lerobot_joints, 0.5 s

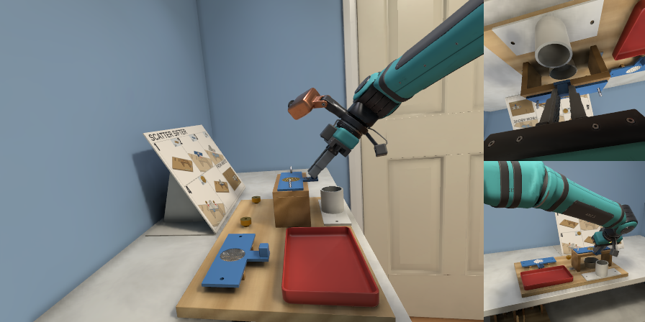R joints 16 -3 113 46 62 -89, 676 -30 128, 40 54 -74, -80 60 0, 17. Camera 162 400 279, 90 -41 -16, -43 -90 -10
{"j1.pos": 16.0, "j2.pos": -3.2, "j3.pos": 112.7, "j4.pos": 45.6, "j5.pos": 61.9, "j6.pos": -88.5, "grip.pos": 15}

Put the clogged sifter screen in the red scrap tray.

{"j1.pos": 16.0, "j2.pos": -3.8, "j3.pos": 110.3, "j4.pos": 44.5, "j5.pos": 64.0, "j6.pos": -86.1, "grip.pos": 0}
